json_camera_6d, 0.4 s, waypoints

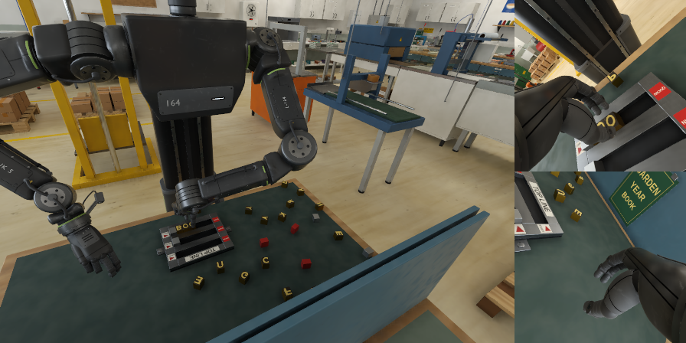R -371 233 611, -5 84 54, 82 34 -46, 38, tips 12 14 104, 20 64 105, 5 65 105, -8 34 55, -18 33 50. L -213 155 787, -7 84 54, 49 50 -71, 26, tips 13 -19 105, 21 -57 106, 5 -58 105, -8 -36 47, -18 -35 43. Base. Camera 1474, 5 -84 -54
{"right": {"position": [-0.371, 0.233, 0.611], "rotation": [0.568, -0.424, 0.705, 0.821, 0.342, -0.456], "gripper": 0.038, "thumb": [0.012, 0.014, 0.104], "index": [0.020, 0.064, 0.105], "middle": [0.005, 0.065, 0.105], "ring": [-0.008, 0.034, 0.055], "little": [-0.018, 0.033, 0.050]}, "left": {"position": [-0.213, 0.155, 0.787], "rotation": [0.869, -0.219, 0.444, 0.491, 0.502, -0.712], "gripper": 0.026, "thumb": [0.013, -0.019, 0.105], "index": [0.021, -0.057, 0.106], "middle": [0.005, -0.058, 0.105], "ring": [-0.008, -0.036, 0.047], "little": [-0.018, -0.035, 0.043]}, "base": [0.000, 0.000, 0.000]}

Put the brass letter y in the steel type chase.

{"right": {"position": [-0.344, 0.223, 0.632], "rotation": [0.536, -0.438, 0.722, 0.843, 0.326, -0.428], "gripper": 0.038, "thumb": [0.013, 0.014, 0.104], "index": [0.020, 0.064, 0.105], "middle": [0.005, 0.065, 0.105], "ring": [-0.008, 0.034, 0.055], "little": [-0.017, 0.033, 0.049]}, "left": {"position": [-0.159, 0.136, 0.781], "rotation": [0.622, -0.392, 0.678, 0.781, 0.380, -0.496], "gripper": 0.038, "thumb": [0.013, -0.013, 0.104], "index": [0.020, -0.065, 0.105], "middle": [0.005, -0.064, 0.105], "ring": [-0.008, -0.034, 0.053], "little": [-0.018, -0.033, 0.047]}, "base": [0.000, 0.000, 0.000]}
